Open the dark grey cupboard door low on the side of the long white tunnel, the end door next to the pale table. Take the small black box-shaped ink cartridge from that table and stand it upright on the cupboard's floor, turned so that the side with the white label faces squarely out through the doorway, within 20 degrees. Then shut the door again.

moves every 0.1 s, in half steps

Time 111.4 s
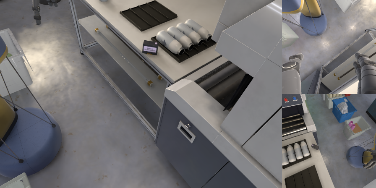C551 R381651508500600500517500599152t500408677i515590678m485590678e396524406

R498498501t500501500i500499500m500499500
R506500493502500499500t500509500i500491500m500491500
R521500482504500499500t500512500i500488500m500488500
R541502466507502495500t500511499i500489499m500489499
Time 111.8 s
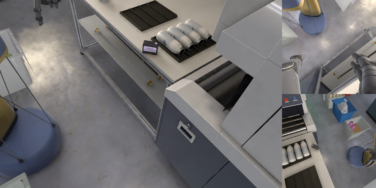C551 R385651506501600502517498599138t500419677i515579679m485579679e397525403

R557504453509504495500t500508499i500490499m500490499
R575504442513504495500t500506500i500489500m500489500e523514402
R588504431516504496500t500506500i500488500m500488500e526520380
R594506425518504497500t500506500i500495500m500495500e526530364
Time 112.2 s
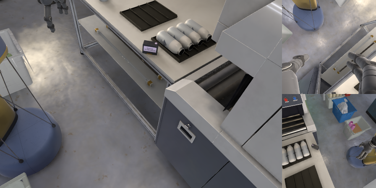C551 R403652492504599512520487597116t500427677i515566678m485566678e402528382

R596508424520504497500t500507500i500495500m500495500e521538360
R597508421520504497500t500508500e515546358
R596506424522504496500t500503501i500493500m500493500e510552360
R596508426524506495500t500500499i500499500m500499500e504558360
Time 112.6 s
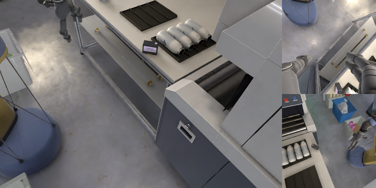C551 R424654476507596529522471593105t500434677i515561678m485561678e405537351

R596510424524506495500t500501500i500498500m500498500e498566362
R596510424524506495500t500512500i500492500m500492500e491570367
R596508424525506493500t500502500i500501500m500501500e484574370
R594510425525506493500e477578376
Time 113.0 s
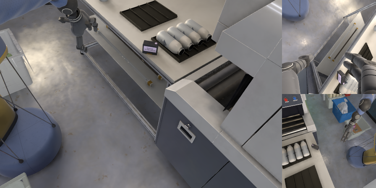C551 R446657458511588546524453585097t500439677i515559678m485559678e403551322

R594510425527506492500e473584382
R596510424528508490500e469588388
R592512421528510490500e465588394
R591512424527510488500e461588401
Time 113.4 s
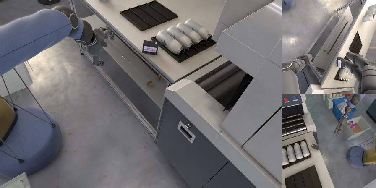C551 R467659441520576562525435572103t500436677i515562678m485562678e397569298

R593512423531510486500e461596412
R595512422532512484500e459600417
R591512424532514482500e458598426
R589512424532514482500e463600439
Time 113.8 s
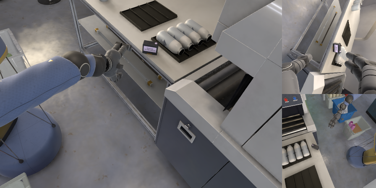C551 R489662424534557575522418553103t500436677i515562678m485562678e388588281

R590514422533516479500e463602447
R591514424534518477500e464604454
R589516424535520474500
R589514424536522472500e474616476
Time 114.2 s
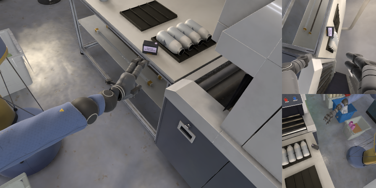C551 R510665406551530580512405528103t500436677i515562678m485562678e381610271

R591512424538524471500e484620491
R588514427538524469500e494622507
R589518424539526468500e505634524
R591514424541528466500e513636540
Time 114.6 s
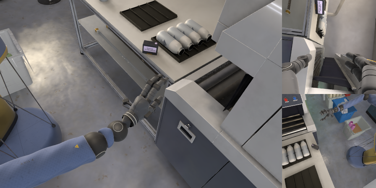C551 R530668388568496574493400501104t500436677i515562678m485562678e379634272

R588516427539528466500e522638558
R579514432534526470500e528626569
R568510443528522477500e528604571
R552504457522514483500e526578563
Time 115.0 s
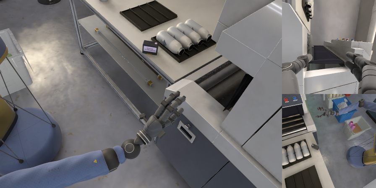C551 R547671372575468558473405483104t500436677i515562678m485562678e384657284

R535500474515508490500e521552550
R521496488
hold
R501496504502502499500
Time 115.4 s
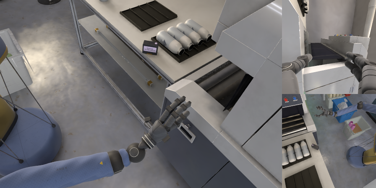C551 R551671368575463555470407478104t500436677i515562678m485562678e387663289

hold
hold
hold
R497494503
R496492506
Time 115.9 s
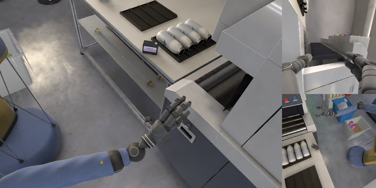C551 R551671369575463554470407478104t500436677i515562678m485562678e387664290

R496492506
hold
hold
hold
R499500503
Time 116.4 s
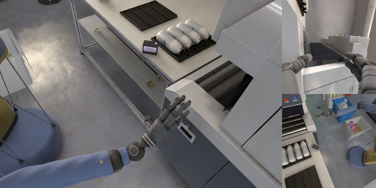C551 R551671369575463554470407478104t500436677i515562678m485562678e387664290

R499506503e502516506
R499516503e502526506
R498528501e502536506
R498534501e502542506
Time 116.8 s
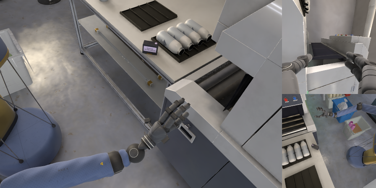C551 R551676369575463554470407478104t500436677i515562678m485562678e387668290

R497542503e503550508
R497546503e503552509
R499542503e503550509
R499538503e503548508
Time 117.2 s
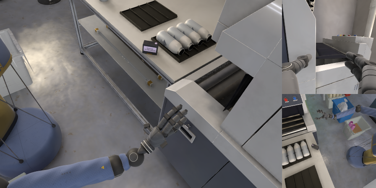C551 R551687369575463554470407478104t500436677i515562678m485562678e387678290

R499534503e502546506
R497538503e502546506
R497536503e502544506
R499532503e502544506
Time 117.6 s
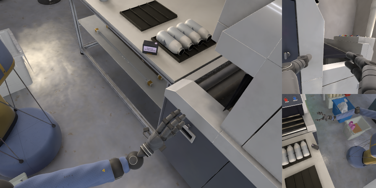C551 R551696369575463554470407478104t500436677i515562678m485562678e387687290

R499530503e502542506
R499534503e502542506
R498534501e502542506
R498532501e502542506
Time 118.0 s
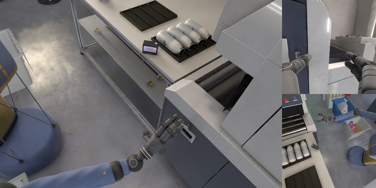C551 R551704369575463554470407478104t500436677i515562678m485562678e387695290

R499532503e502542506
R499532503e502542506
R499532503e502542506
R498534501e502542506
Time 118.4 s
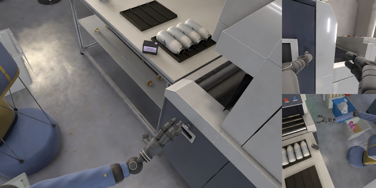C551 R551712369575463554470407478104t500436677i515562678m485562678e387703290

R499534503e502542506
R499534503e502542506
R499532503e501542504
R498536501e501546504
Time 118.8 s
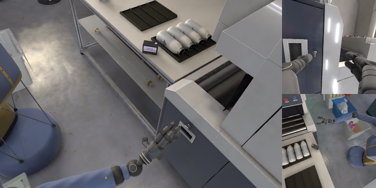C551 R551720369575463554470407478104t500436677i515562678m485562678e387711290

R498538501e501548504
R499540503e502548506
R497536503e501546504
R499528503e501542502
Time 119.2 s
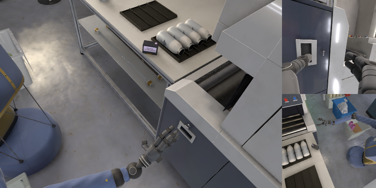C551 R551729369575463554470407478104t500436677i515562678m485562678e387720290

R498518501e501534502
R498508501e501520504
hold
hold
hold
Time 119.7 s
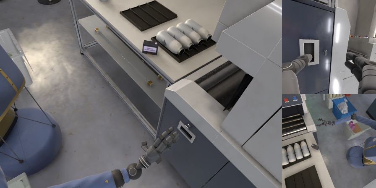C551 R551731369575462554470407478104t500436677i515562678m485562678e387724290

hold
hold
R513496512
R529494521
R538492528
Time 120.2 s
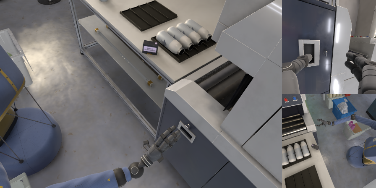C551 R554731371575462554470407478104t500436677i515562678m485562678e390725293

R538492527
R532492524
R523492517
R518494515
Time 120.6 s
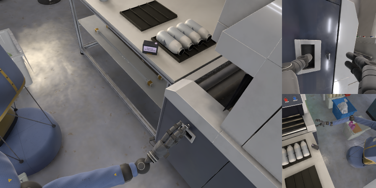C551 R561730376575462554470407478104t500436677i515562678m485562678e395725300

R516494513
R514492514
R510488511
R505482507e509490507
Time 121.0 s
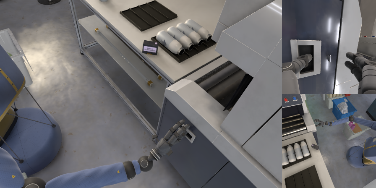C551 R565729378575463554470407478103t500436676i515562678m485562678e397725304

R501472504
R501468502
R499466503t500503501
R499460503t500506501
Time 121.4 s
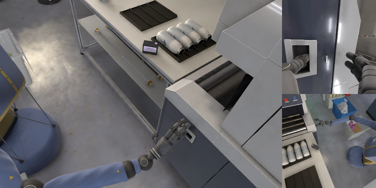C551 R565725378576464554471407479111t500428675i515562678m485562678e397722301

R500458504t500510502
R500460504t500516502
R499462503t500522503
R496466501t500527503
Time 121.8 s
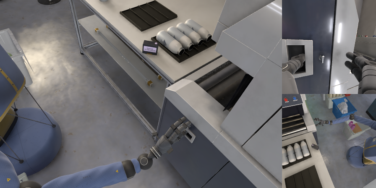C551 R564723378576466555472406480121t500418674i515562678m485562678e396719298

R494470500504502492500t500532503
R489474498504504494500t500537503
R481476494504506494500t500541503
R471484490502508495500t500545502e488512490
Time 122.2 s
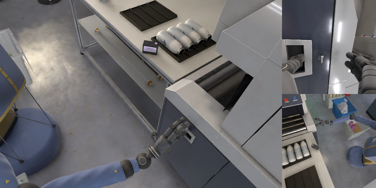C551 R563722377578465552471406480123t500417673i515562678m485562678e395720296

R460496485502512495500t500548502e478512480
R453508483502514495500t500549500
R450516486505516496500t500546499
R445516489503518497500t500541498
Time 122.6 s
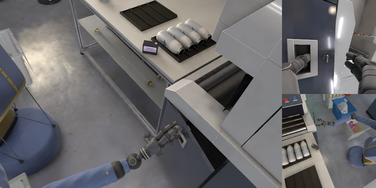C551 R553727373583465544469406484104t500436677i515562678m485562678e388722290

R437512491502520495500
R431506493502522495500t500528497e466530483
R432504500501522497500t500523497e471526485
R430502507501522497500t500519497e473530491
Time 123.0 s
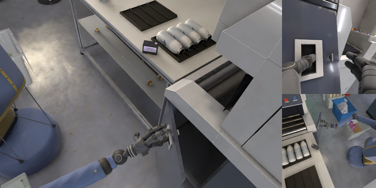C551 R539731371589464529466407489090t500449677i515562678m485562678e379727284

R431502511500522496500t500515498e476534498
R444500510500518496500t500511499e484530504
R459500509501514497500t500507499
R479498506t500503500
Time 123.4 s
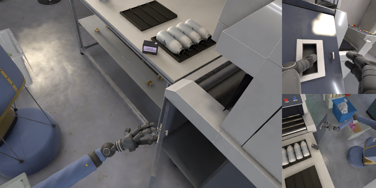C551 R527732373591463517464407493087t500452677i515562678m485562678e375732283

R493498505499502498500t500500499
Rt500496500
R501500502t500495500
Rt500493501
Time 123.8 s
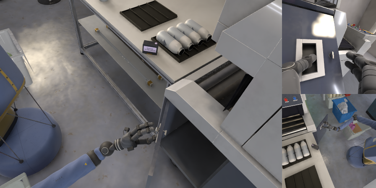C551 R526731373591463516463407493091t500449676i515562678m485562678e375733283

Rt500491501
Rt500491500
Rt500491500
Rt500493499
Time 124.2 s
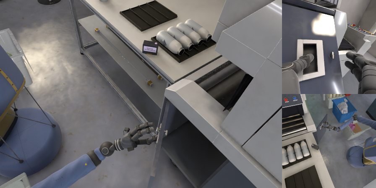C551 R526732373591463516463407493099t500440677i515562678m485562678e375733284

Rt500493499
Rt500493499
hold
Rt500493499
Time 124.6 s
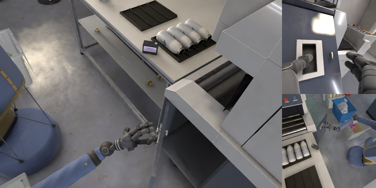C551 R526731373591462516463407493102t500438677i515562678m485562678e375733284

R492500503
R475496507500498500500
R459494509498498501500t500495499
R448490509496498501500t500501500e476492475
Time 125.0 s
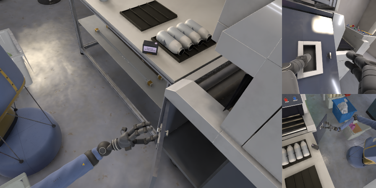C551 R522731374591463517463407493108t500432676i515562678m485562678e373733281

R448484509489494504500t500503501e473470461
R465470504474486512500t500504501e466426436
R481454501464480518500e462388420
R489442498461478521500
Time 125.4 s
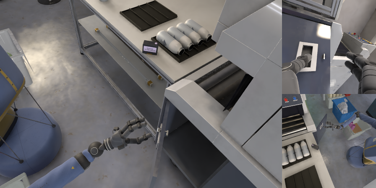C551 R514726375592474530471405506104t500435677i515562678m485562678e366719269

R490438497459478522500e459388436
R496430495456478520500e457408448
R500430496456478520500e467428463
R509430495457480522500e486442480
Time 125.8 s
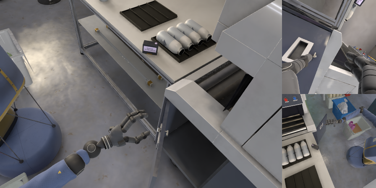C551 R513713375588498547481407532104t500436677i515562678m485562678e358700258

R517430494457482522500e506448493
R525432493456482520500e529452509
R535440491455482521500e555458527
R545448490453482522500e578452544
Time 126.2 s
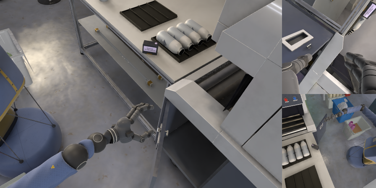C551 R518700373580527554488420558104t500436677i515562678m485562678e364690260

R555468488453482524500e591434556
R562484490454484526500
R566510488453486528500
R570536487451484529500
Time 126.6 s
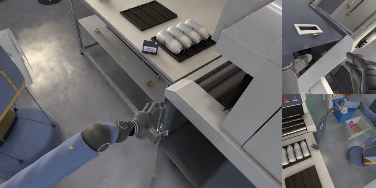C551 R532698370565558549491442581104t500436677i515562678m485562678e384673274

R552558489458486526500
R530570495467490521500
R494560500479496512500
R459540509489500504500e492506490
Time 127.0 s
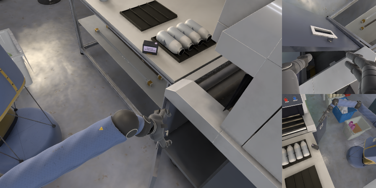C551 R538712368551577538491461591104t500436677i515562678m485562678e397664288

R432518512e470508466
R418508522
R410504529
R404500535
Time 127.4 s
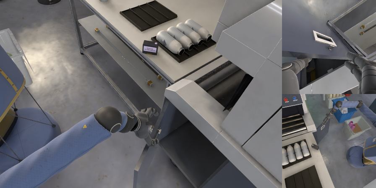C551 R521714372552578536491463592104t500436677i515562678m485562678e390665279

R405500544
R413498552e477502479
R426498553
R437496549
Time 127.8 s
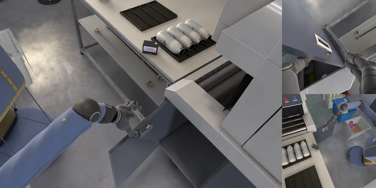C551 R503715382552577536491463592104t500436677i515562678m485562678e384666274

R449498547
R458498543
R467496538
R472496534
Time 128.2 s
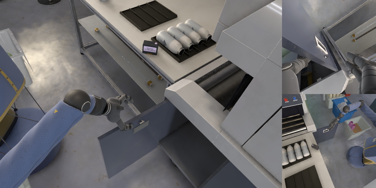C551 R493715391552578536491462592104t500435677i515562678m485562678e385666275

R476496528
R481498524
R485498523t500501500
R488496519
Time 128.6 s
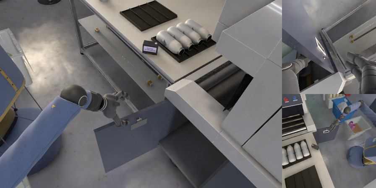C551 R489715396551578537491462592104t500435677i515562678m485562678e387666276

R492496514
hold
R497498503
Rt500503500
Rt500502500i500502500m500502500
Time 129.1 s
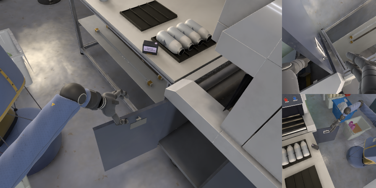C551 R488715398551578537491463592105t500434676i515562678m485562678e387666277

R501488497t500492500i500510500m500510500
R507472489t500489500i500512500m500512500
R507450489t500489500e495474498
R502430495t500496500e496460500
